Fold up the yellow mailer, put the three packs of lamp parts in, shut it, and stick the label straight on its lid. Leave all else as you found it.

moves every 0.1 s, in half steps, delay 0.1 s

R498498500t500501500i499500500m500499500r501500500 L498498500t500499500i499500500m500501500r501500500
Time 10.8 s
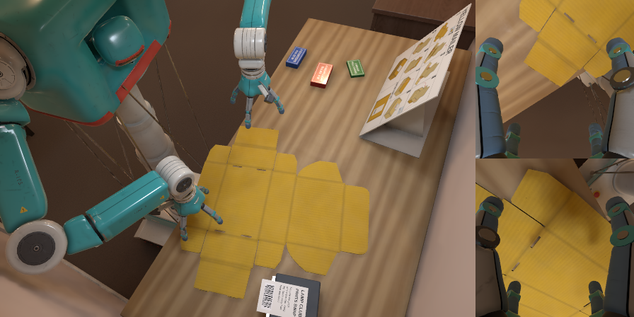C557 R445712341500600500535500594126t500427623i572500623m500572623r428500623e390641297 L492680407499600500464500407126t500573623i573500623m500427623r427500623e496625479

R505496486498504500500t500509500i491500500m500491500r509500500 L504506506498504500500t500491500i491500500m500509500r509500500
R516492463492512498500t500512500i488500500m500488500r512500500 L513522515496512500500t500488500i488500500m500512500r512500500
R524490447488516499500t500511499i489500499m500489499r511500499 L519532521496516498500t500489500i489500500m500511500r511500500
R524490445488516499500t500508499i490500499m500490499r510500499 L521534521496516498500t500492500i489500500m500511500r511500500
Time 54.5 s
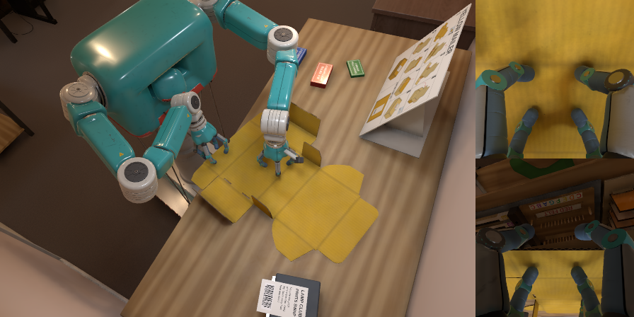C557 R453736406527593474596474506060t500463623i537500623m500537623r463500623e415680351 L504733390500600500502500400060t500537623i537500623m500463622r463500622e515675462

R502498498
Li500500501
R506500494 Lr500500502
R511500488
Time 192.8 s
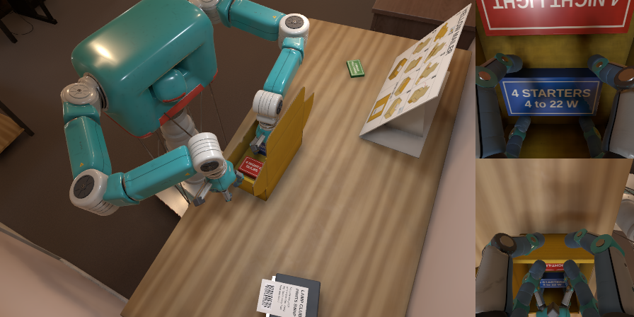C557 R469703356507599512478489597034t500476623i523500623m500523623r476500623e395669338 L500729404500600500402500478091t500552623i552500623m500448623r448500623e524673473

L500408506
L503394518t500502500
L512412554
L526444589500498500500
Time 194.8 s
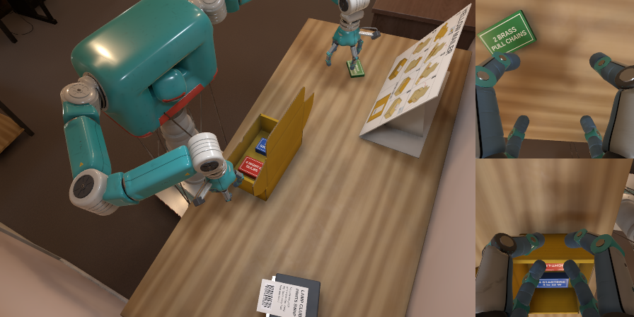C557 R469703356507599512478489597034t500476623i523500623m500523623r476500623e395669338 L572707481499600499545500411096t500555623i554500623m500445623r445500623e531655541

L573538559500448498500
L552560542500466500500
L527544523502484500500
hold
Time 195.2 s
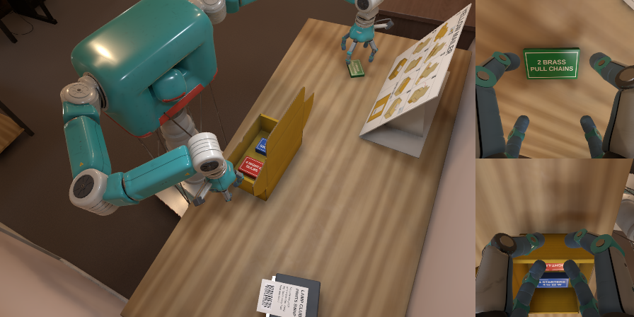C557 R469703356507599512478489597034t500476623i523500623m500523623r476500623e395668338 L586717492499600500573500432096t500555623i554500623m500445623r445500623e532659541

hold
hold
hold
hold
hold
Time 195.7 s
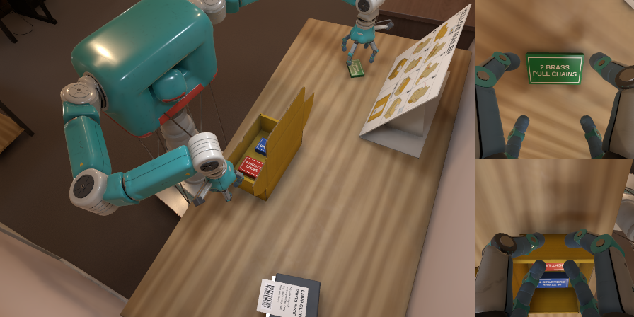C557 R469703356507599512478489597034t500476623i523500623m500523623r476500623e395668338 L586717493500600500573500432096t500555623i554500623m500445623r445500623e532660541

L498496500
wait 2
L500522498t500499500m500501500r501500500
L502546498
L502556498
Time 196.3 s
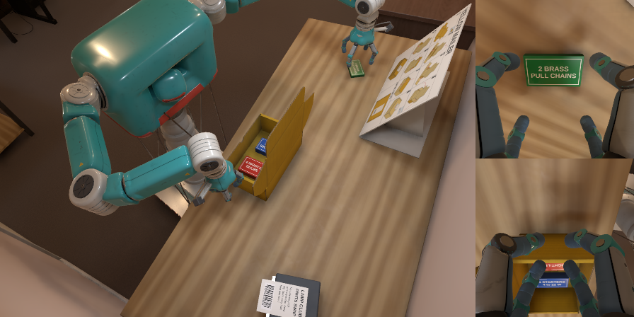C557 R469703356507599512478489597034t500476623i523500623m500523623r476500623e395668338 L586721492500600500573500432095t500554623i554500623m500446623r445500623e532660541

L500552500t500496500i496500500m500504500r504500500
L498540500i494500500m500505500r505500500
L498528502t500498500i497500500m500503500r503500500
L500512500t500499500i495500500m500504500r504500500
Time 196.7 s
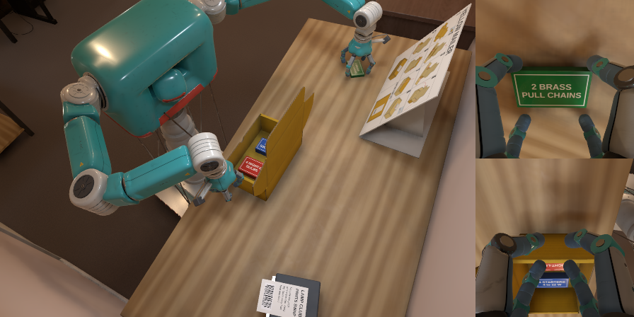C557 R469703356507599512478489597034t500476623i523500623m500523623r476500623e395668338 L587731492500600500573500432088t500551623i551500623m500449623r449500623e533665539

L498502502t500494500i490500500m500509500r510500500
Lt500501500i498500500m500502500r502500500
Lt500499500i497500500m500503500r503500500
Lt500497500i495500500m500505500r505500500
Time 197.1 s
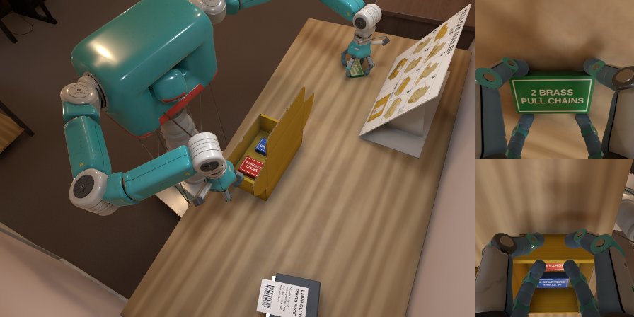C557 R469703356507599512478489597034t500476623i523500623m500523623r476500623e395668338 L587733492500600500573500432081t500549623i545500623m500454623r455500623e533666539

Li495500500m500505500r505500500
Lt500496500i495500500m500505500r505500500
Lt500495500i501500500m500499500r505500500
Lt500499500i499500500m500501500r501500500
Lt500497499i493500499m500507499r506500499
Lt500493499i486500498m500513498r511500498
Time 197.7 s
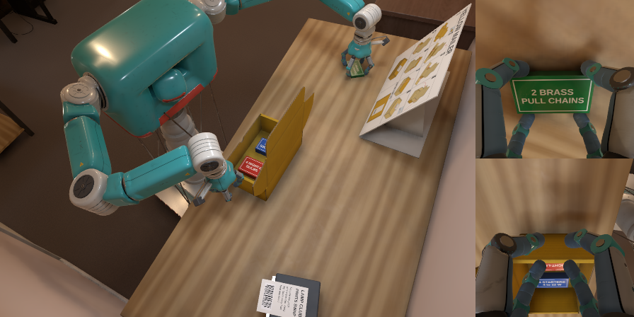C557 R469703356507599512478489597034t500476623i523500623m500523623r476500623e395668338 L586733492500600500573500432074t500545623i542500623m500458623r459500623e533666539

Lt500490499i484500497m500516497r515500497
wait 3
L498448498
L492402492
L465398473498488498500
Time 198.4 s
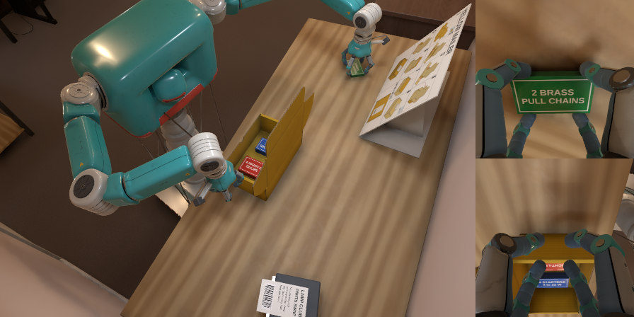C557 R469704356507599512478489597034t500476623i523500623m500523623r476500623e395669338 L586729492500600500573500432071t500543623i541500623m500459623r461500623e533664540

L436426453498476500500
L417454439500468500500
L409474432500466500500
L407482430500466500500e503486484
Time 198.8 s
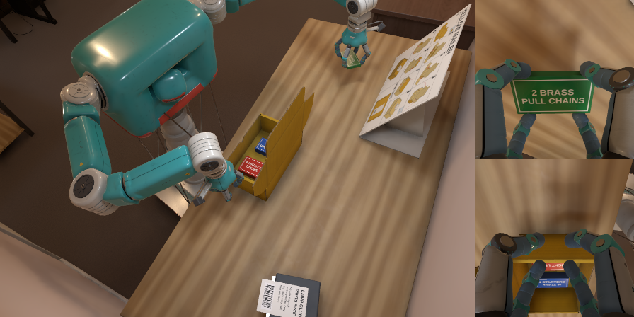C557 R469703356507599512478489597034t500476623i523500623m500523623r476500623e395668338 L575713482500600500583500444071t500543623i541500623m500459623r461500623e531657541

L407484428498466502500
L407484428498466502500
L405484430500466500500
L407484430500466500500
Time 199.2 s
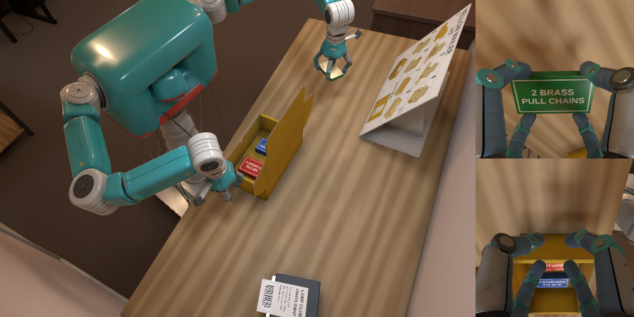C557 R469703356507599512478489597034t500476623i523500623m500523623r476500623e395668338 L555710467500600500594500466071t500543623i541500623m500459623r461500623e533656536

L407484428498466500500
L407486430498466502500
L405484430498466502500e505490426
L407484428500466500500e503492420
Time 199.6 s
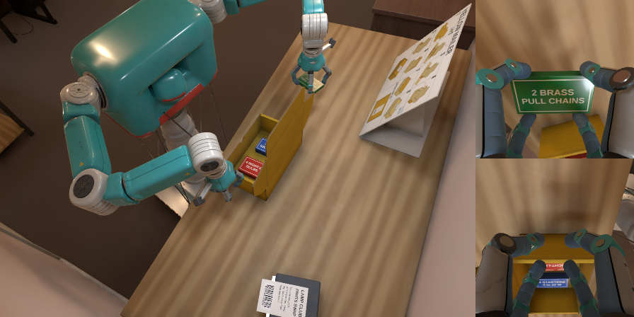C557 R469703356507599512478489597034t500476623i523500623m500523623r476500623e395668338 L535707451500600500600500490071t500543623i541500623m500459623r461500623e535656524

L407484428500466500500e498496412
L413486422498468502500e490494402
L422490417498474502500
L434496407500484500500
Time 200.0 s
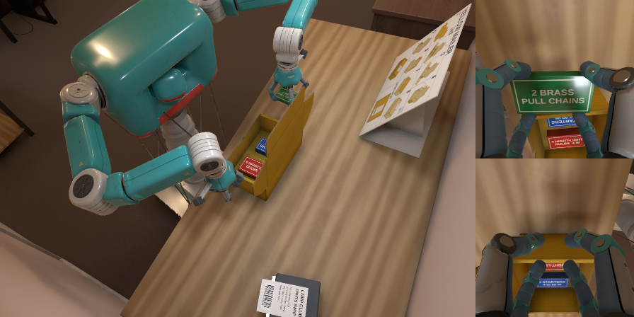C557 R469703356507599512478490597034t500476623i523500623m500523623r476500623e395668338 L515704434500600500599500515071t500543623i541500623m500459623r461500623e535654504

L446498398i486499498m501514498r513499498
L455502392i486499498m501514498r513499498
L466504397i486499498m501514498r513499498
L481502437i486499498m501514498r513499498
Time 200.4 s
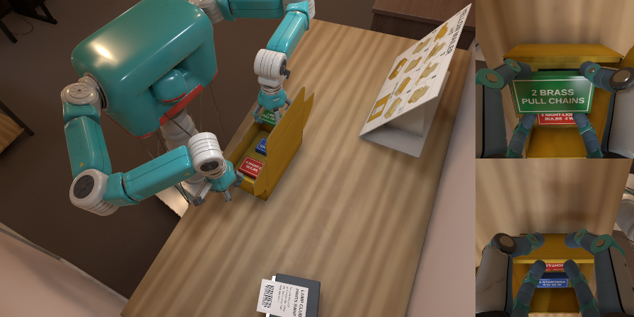C557 R469703356507599512478490597034t500476623i523500623m500523623r476500623e395669338 L503704412500600500598500522071t500543623i541500623m500459623r461500623e527654480

L493498482498500500500i486499498m501514498r513499498
L500496502i486499498m502514498r513499498
Li486499498m502514498r513499498
Li486499497m502514497r513499497
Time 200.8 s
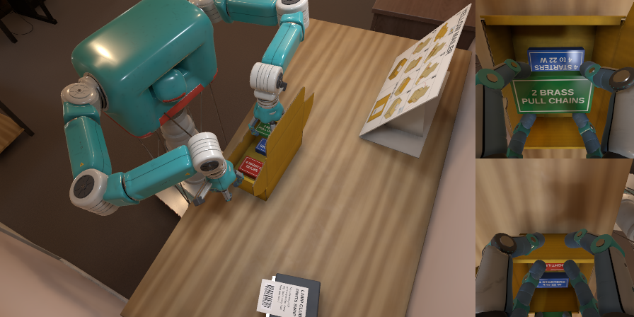C557 R469703356507599512478490597034t500476623i523500623m500523623r476500623e395669338 L500705404500600500598500522071t500543623i541500623m500459623r461500623e523655473

Li486499497m502514497r513499497
Li486499497m502514497r513499497
Li486499498m502513498r513499498
L500498502i486499498m502513498r513499498
Li486499498m502513498r513499498
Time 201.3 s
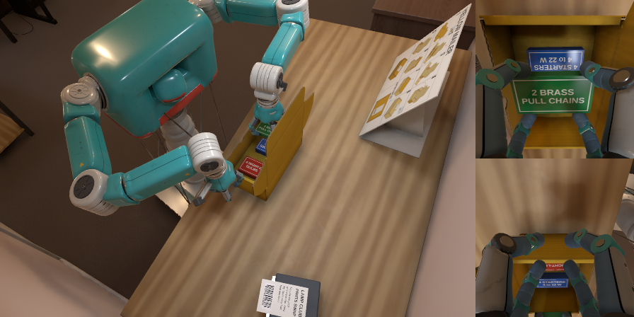C557 R469703356507599512478489597034t500476623i523500623m500523623r476500623e395669338 L501705404500600500598500522071t500543623i541500623m500459623r461500623e523655473

Li486499497m502514497r513499497
L498496502i486499497m502514497r513499497
L498514502i486499497m502514497r513499497
L500548500500498500500i486499498m502513498r512499498
L500572498i486499498m502513498r512499498
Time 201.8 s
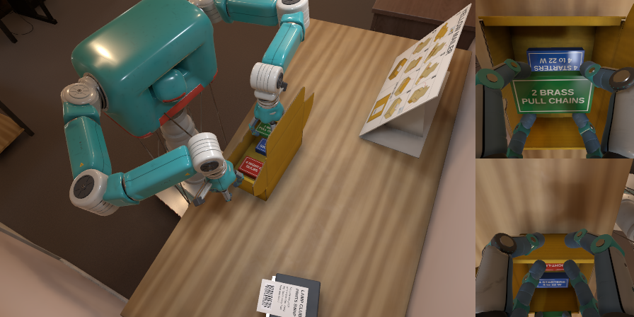C557 R469703356507599512478489597034t500476623i523500623m500523623r476500623e395669338 L501706404500600500598500522071t500543623i541500623m500459623r461500623e524656473

L500578498i486499498m502514498r512499498
L498566500i485499498m502514498r513499498
L498546502i485499497m502514497r513499497
L498524502i485499497m502514497r513499497
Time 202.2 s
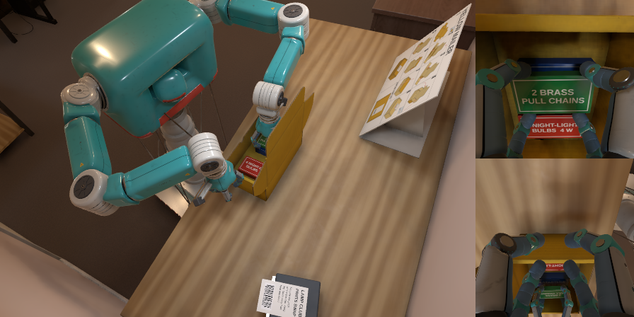C557 R469703356507599512478489597034t500476623i523500623m500523623r476500623e395669338 L501723404500600500597500523071t500543623i541500623m500459623r461500623e524664473

Li485499497m502514497r513499497
L500498500i486499498m502514498r512499498
Li486499498m502514498r512499498
Li486499498m502514498r512499498
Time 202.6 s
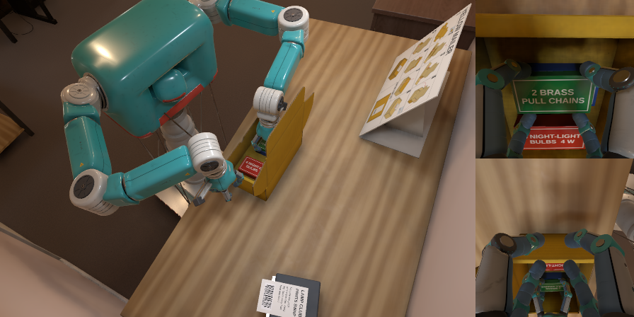C557 R469703356507599512478489597034t500476623i523500623m500523623r476500623e395669338 L501726404500600500597500523071t500543623i541500623m500459623r461500623e524666473

Lt500496500i493499499m501507499r506499499
Lt500501500i499500500m500501500r501500500
Lt500501500i501500500m500499500r499500500
L498498502t500502500i502500500m500498500r498500500
Lt500503500i503500500m500497500r497500500
Lt500508500i509500500m500491500r489500500
Lt500509500i510500500m500489500r488500500
Lt500504500i507500500m500493500r492500500
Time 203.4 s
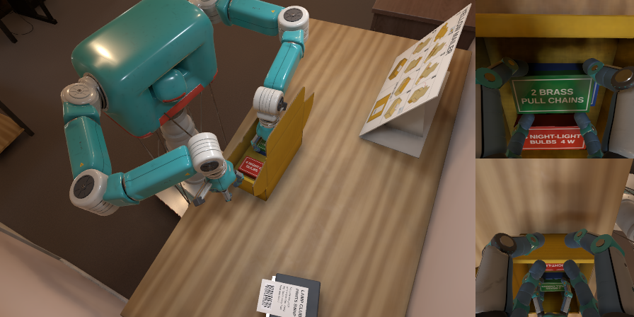C557 R469703356507599512478489597034t500476623i523500623m500523623r476500623e395669338 L501726404500600500597500523081t500548623i546500623m500454623r455500623e524666473

Li502500500
hold
L500494500t500499500m500501500
L500490500
L498474502
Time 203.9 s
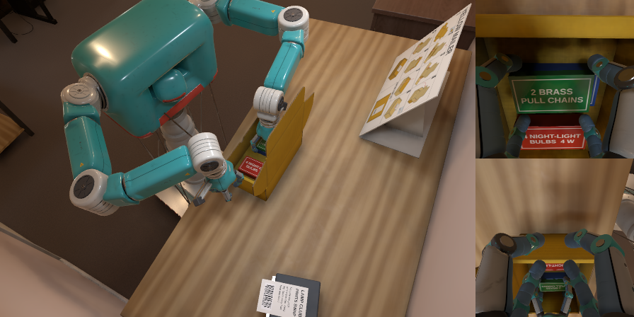C557 R469703356507599512478489597034t500476623i523500623m500523623r476500623e395669338 L501726403500600500597500523091t500552623i552500623m500448623r448500623e524666473

L498450502
L498448500
L498472500
L500492502
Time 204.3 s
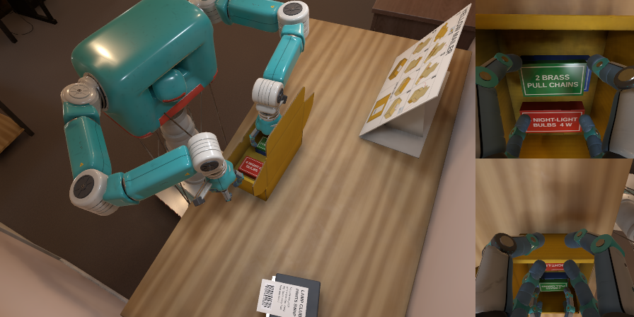C557 R469703356507599512478489597034t500476623i523500623m500523623r476500623e395669338 L501718403500600500597500522091t500552623i552500623m500448623r448500623e524662473

hold
hold
R498492502e502496502 L498492500e498494500
R498478502e504494506 L498478500e498482500
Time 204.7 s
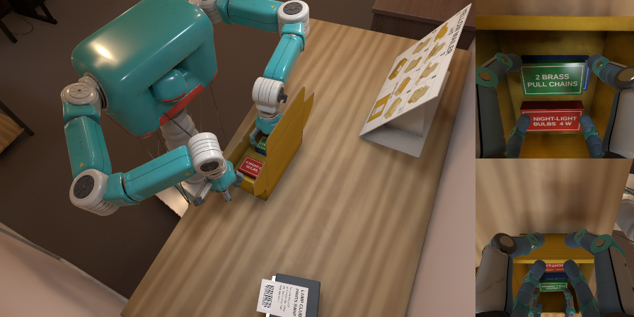C557 R469703356507599512478489597034t500476623i523500623m500523623r476500623e395669338 L501717404500600500597500523091t500552623i552500623m500448623r448500623e524662473

R498460502e506486508 L498462502e496466502
R498450502e508480510 L498452502e496458502
R498446500e508476510 L498446502e494456502
R498450500e506472510 L498450500e494458502
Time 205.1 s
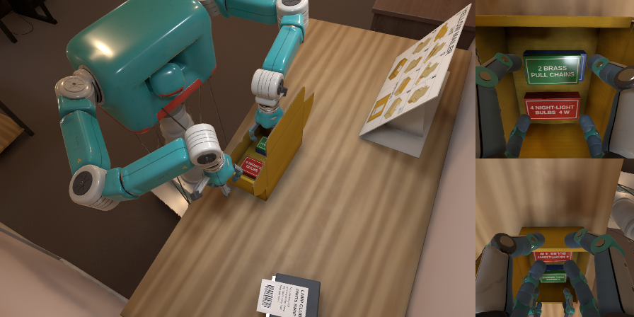C557 R469695356507599512478489597034t500476623i523500623m500523623r476500623e397666340 L501709404500600500597500523091t500552623i552500623m500448623r448500623e523655473

R500460502e504474508 L500458500e494460500
R500474502e504482508 L500472500e496468500
Re502496506 L498488502
R498498500 L498498502
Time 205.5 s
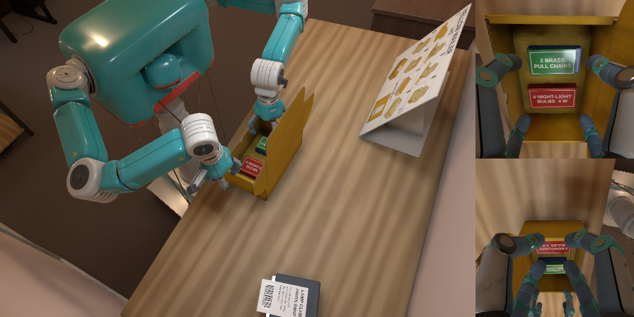C557 R469687356507599512478489597034t500476623i523500623m500523623r476500623e398660342 L501701403500600500597500522091t500552623i552500623m500448623r448500623e522646473

R498498500
hold
hold
R508484504e508482502 L513470515t500495500i496500500m500504500r504500500
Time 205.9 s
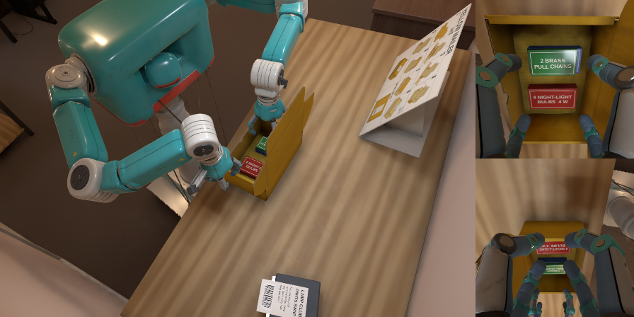C557 R469688356507599512478489597034t500476623i523500623m500523623r476500623e397661342 L501702404500600500597500523091t500552623i552500623m500448623r448500623e522646473

R516474505e516466503 L525450529500506500500t500488500i489500500m500511500r511500500
R522470509e518460505 L529446535496528500500i488500500m500511500r511500500
R520472509e516458505 L527454533494550498500i488500500m500512500r511500500
R520472507e518456507 L525458531496560498500t500492500i488500500m500512500r512500500
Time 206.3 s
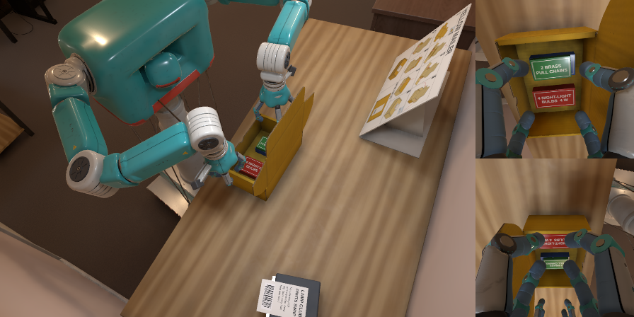C557 R472683357507599512478489597034t500476623i523500623m500523623r476500623e400655343 L506693409500600498600500508071t500542623i542500623m500457624r457500623e525642479

R522472505e516460509 L525458531496562498500t500489500i488500500m500512500r512500500
R524474503500500500500e523470513 L527458531494560498500t500488500i487500500m500513500r513500500
R526476499 L527458531494560498500t500488500i494500500m500506500r508500500
R528482493 L527460531494562498500t500494500i494500500m500506500r506500500
